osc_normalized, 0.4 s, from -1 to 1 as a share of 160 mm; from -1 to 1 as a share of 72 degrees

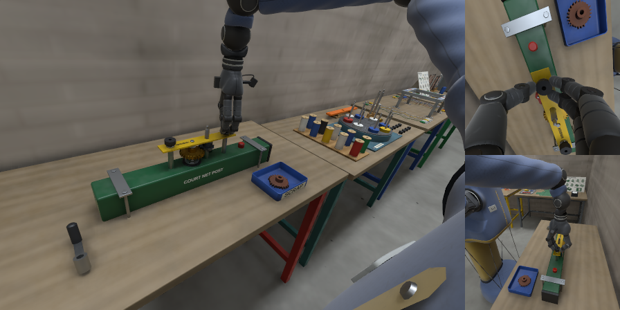R 683 -249 182, 0 0 -100, -94 35 0, 21, tips 0 -22 176, 15 21 178, -15 21 177. Camera 152 163 472, 65 -56 -51, -60 -79 11

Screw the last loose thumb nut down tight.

[-0.009, -0.010, -0.001, -0.001, 0.003, -0.586, 0.92, 0.000, -0.017, 0.006, 0.000, 0.016, 0.007, 0.000, 0.019, 0.003]
